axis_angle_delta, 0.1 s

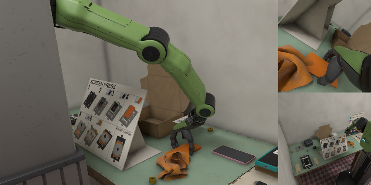R -32 -563 14, 1 1 -100, 100 7 1, 66, tips 15 7 124, 24 87 126, 7 88 125, -10 40 60. Base. Camera -825 83 528, 83 -50 -26, -53 -84 -10

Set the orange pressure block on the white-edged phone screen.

position: 0.0 0.0 -0.1; rotation: -0.02 0.59 -0.81 0.1; gripper: 5.1; thumb: 0.0 0.6 0.0; index: 0.0 -0.2 0.0; middle: 0.0 -0.4 0.0; ring: 0.0 0.1 -0.2
base: 0.0 0.0 0.0
